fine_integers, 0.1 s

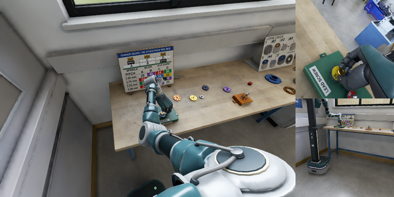R 469 -331 934, -6 -9 -99, -94 -33 9, 11, tips 15 31 124, 24 59 126, 6 54 125, -10 43 56, -22 42 51. Base. Head -25 51. Camera 122 -35 1601, 57 -26 -78, -42 -91 0
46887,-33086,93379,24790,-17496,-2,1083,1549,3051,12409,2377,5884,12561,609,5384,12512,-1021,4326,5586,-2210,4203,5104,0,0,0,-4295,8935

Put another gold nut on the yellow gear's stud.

46883,-33232,93483,24805,-17474,14,27,1598,3296,12306,2270,5633,12460,608,5281,12410,-1070,4307,5547,-2151,4143,5127,1,-2,1,-4294,8935
